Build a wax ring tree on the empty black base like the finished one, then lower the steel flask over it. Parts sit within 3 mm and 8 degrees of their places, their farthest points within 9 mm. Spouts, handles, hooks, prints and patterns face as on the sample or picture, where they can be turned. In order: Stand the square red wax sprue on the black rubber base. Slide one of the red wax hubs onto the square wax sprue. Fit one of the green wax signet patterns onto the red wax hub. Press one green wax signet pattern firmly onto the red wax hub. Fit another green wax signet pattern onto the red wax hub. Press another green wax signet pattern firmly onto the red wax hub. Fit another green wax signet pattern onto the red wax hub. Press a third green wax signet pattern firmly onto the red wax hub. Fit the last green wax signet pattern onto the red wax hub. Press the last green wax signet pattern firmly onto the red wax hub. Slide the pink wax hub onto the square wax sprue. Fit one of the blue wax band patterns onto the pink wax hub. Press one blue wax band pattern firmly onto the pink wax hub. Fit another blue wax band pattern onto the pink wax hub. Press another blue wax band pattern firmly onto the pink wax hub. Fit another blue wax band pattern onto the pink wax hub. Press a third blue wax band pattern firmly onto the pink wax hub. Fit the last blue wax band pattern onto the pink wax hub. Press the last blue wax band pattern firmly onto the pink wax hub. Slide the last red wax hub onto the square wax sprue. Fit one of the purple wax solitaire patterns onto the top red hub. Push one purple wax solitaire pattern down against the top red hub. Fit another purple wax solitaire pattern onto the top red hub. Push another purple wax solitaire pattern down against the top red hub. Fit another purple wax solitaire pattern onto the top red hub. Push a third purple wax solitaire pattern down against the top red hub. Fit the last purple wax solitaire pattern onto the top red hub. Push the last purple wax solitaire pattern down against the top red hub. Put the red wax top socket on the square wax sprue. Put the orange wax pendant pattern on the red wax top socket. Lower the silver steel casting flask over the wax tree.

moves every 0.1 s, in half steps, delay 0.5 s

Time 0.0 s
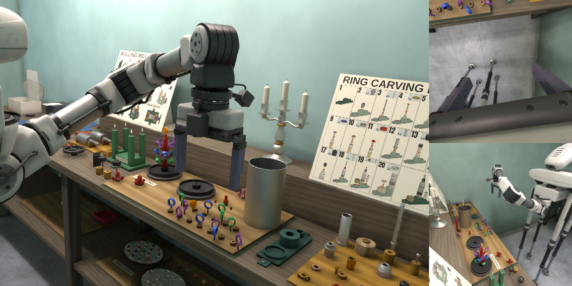C515 R501558405501600500581500441110e451526476

hold
R500496500
R500484500e500484500
R500468500e500468500
R500454500e500456500
R500446500e500452497
R500450500e500452497
R499454499e501456499
R500458500e500458500
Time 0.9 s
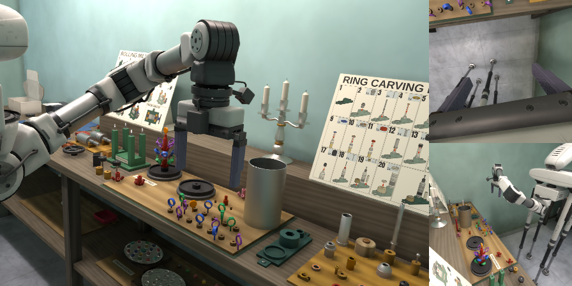C515 R501556405500600500581500441110e451525475

R500460500e500458500
R500460500e500458500
R500460500e500458500
R500460500e500458500
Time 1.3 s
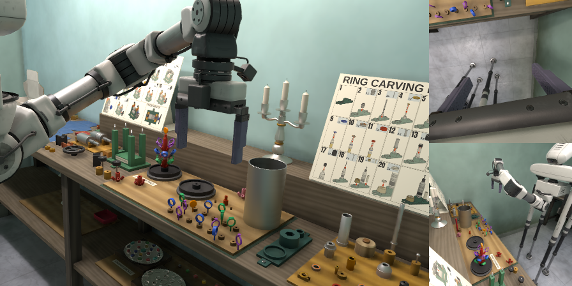C515 R501546405500600500581500441110e451515475

R500462500e501460501
R500472500e502466504
hold
R500498500
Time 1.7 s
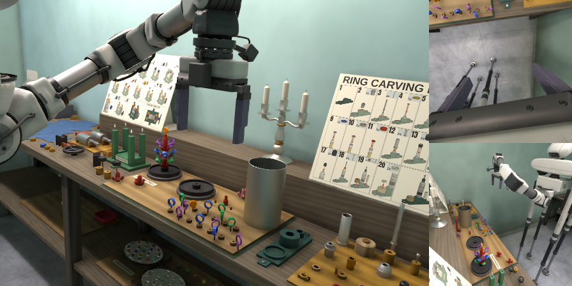C515 R501537405500600500581500441110e451506475

hold
hold
hold
R498502517
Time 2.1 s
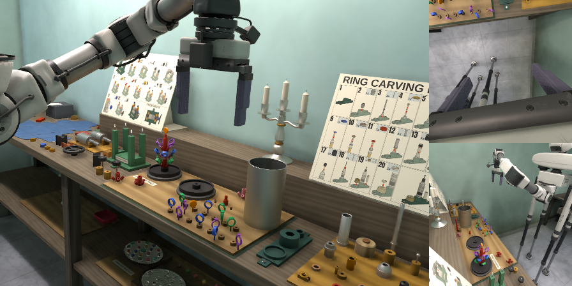C515 R501530405501600500581500441110e451498475

R497506538500498500500
R492512567
R489514587500496500500
R487516601500496500500
R486518605500496500500e426512548
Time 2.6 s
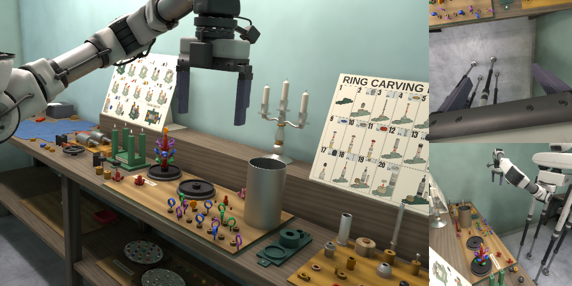C515 R501530405501600500581500441110e451498476

R486520608501496501500e416498542
R486518608501494501500e422502536
R486518608
R487518606500496500500e431512529
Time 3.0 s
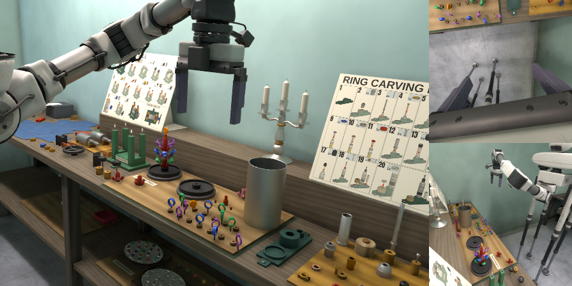C515 R500532417501600500582499442110e444501483

R487518606500496500500e428498520
R486516608500494500500e435502516
R484518606
R487520606500496500500
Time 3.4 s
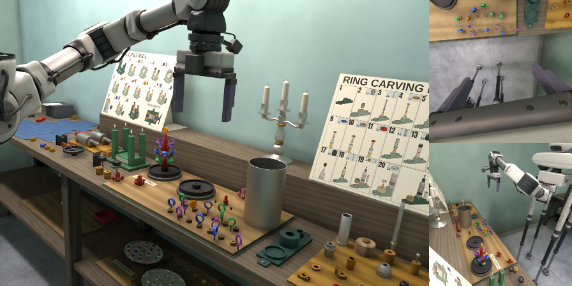C515 R497536439500600500583500445110e428503492

R487518601501496501500e455492504
R488514591501496501500e459482500
R490508568503496500500
R495508545
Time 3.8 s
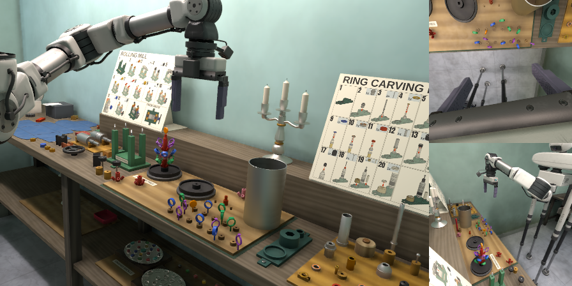C515 R494540461500600500585500448110e414505497

R499504521
hold
hold
R499500499
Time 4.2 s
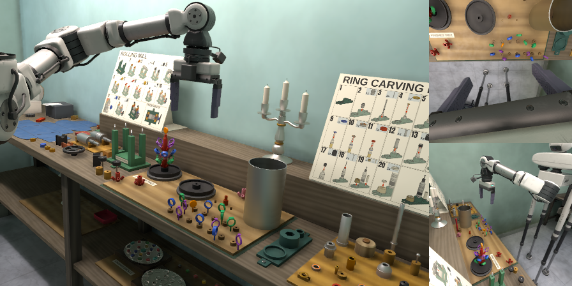C515 R491544482500600500586500450110e405506499

R503502500500500500460
R516512504500496500460
R533522506500492500460
R557538510500488500500
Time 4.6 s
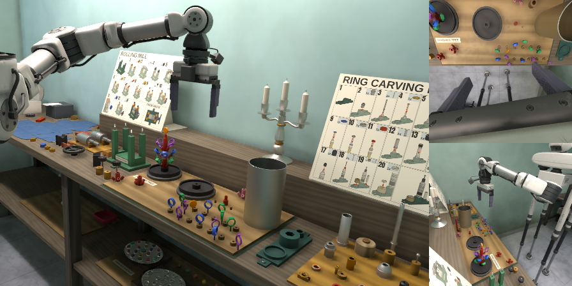C515 R490544488500600500587500451110e403507499

R577552512499486499500
R588560515500484497460
R592564516501482499460
R595562516501480499460
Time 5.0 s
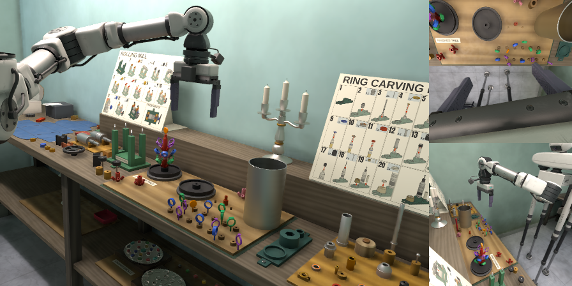C515 R491545488500600500587500452110e404507499

R597564517501480499460
R597564517501480499460
R595564516501482499471
R591560515501482499500
